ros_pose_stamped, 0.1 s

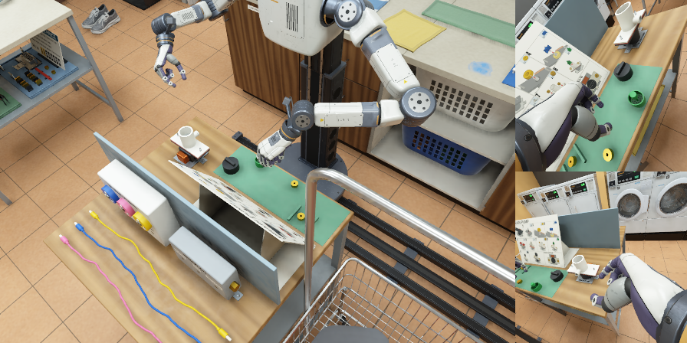R 433 -270 187, 0 74 -67, 100 0 1, 21, tips 15 22 124, 15 72 125, 6 43 75, -10 40 67, -21 39 60. L 464 198 91, 1 0 -100, -83 56 -1, 22, tips 15 -21 124, 15 -71 125, 6 -44 74, -10 -40 66, -21 -39 59. Base. Camera 1075 786 1146, -41 -45 -79, -65 75 -8
right_pose: {position: {x: 0.4326, y: -0.2697, z: 0.1874}, orientation: {x: -0.646, y: -0.646, z: -0.289, w: 0.286}}
right_gripper: {position: 0.0213}
right_thumb: {thumb_x: 0.0151, thumb_y: 0.0216, thumb_z: 0.1240}
right_index: {index_x: 0.0154, index_y: 0.0724, index_z: 0.1249}
right_middle: {middle_x: 0.0062, middle_y: 0.0434, middle_z: 0.0745}
right_ring: {ring_x: -0.0098, ring_y: 0.0402, ring_z: 0.0666}
right_little: {little_x: -0.0215, little_y: 0.0391, little_z: 0.0599}
left_pose: {position: {x: 0.4638, y: 0.1976, z: 0.0908}, orientation: {x: -0.472, y: 0.882, z: -0.003, w: 0.003}}
left_gripper: {position: 0.0220}
left_thumb: {thumb_x: 0.0151, thumb_y: -0.0206, thumb_z: 0.1242}
left_index: {index_x: 0.0155, index_y: -0.0712, index_z: 0.1253}
left_middle: {middle_x: 0.0061, middle_y: -0.0438, middle_z: 0.0741}
left_ring: {ring_x: -0.0104, ring_y: -0.0403, ring_z: 0.0660}
left_little: {little_x: -0.0214, little_y: -0.0387, little_z: 0.0592}
base: {forward: 0.0000, left: 0.0000, turn_left: 0.000}

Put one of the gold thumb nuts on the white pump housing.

right_pose: {position: {x: 0.4328, y: -0.2699, z: 0.1873}, orientation: {x: -0.646, y: -0.646, z: -0.289, w: 0.286}}
right_gripper: {position: 0.0216}
right_thumb: {thumb_x: 0.0152, thumb_y: 0.0213, thumb_z: 0.1240}
right_index: {index_x: 0.0152, index_y: 0.0726, index_z: 0.1249}
right_middle: {middle_x: 0.0061, middle_y: 0.0436, middle_z: 0.0740}
right_ring: {ring_x: -0.0099, ring_y: 0.0404, ring_z: 0.0661}
right_little: {little_x: -0.0213, little_y: 0.0391, little_z: 0.0600}
left_pose: {position: {x: 0.4495, y: 0.2395, z: 0.0809}, orientation: {x: -0.416, y: 0.907, z: 0.022, w: 0.054}}
left_thumb: {thumb_x: 0.0152, thumb_y: -0.0209, thumb_z: 0.1243}
left_index: {index_x: 0.0145, index_y: -0.0719, index_z: 0.1254}
left_middle: {middle_x: 0.0061, middle_y: -0.0440, middle_z: 0.0744}
left_ring: {ring_x: -0.0094, ring_y: -0.0404, ring_z: 0.0661}
left_little: {little_x: -0.0211, little_y: -0.0387, little_z: 0.0590}
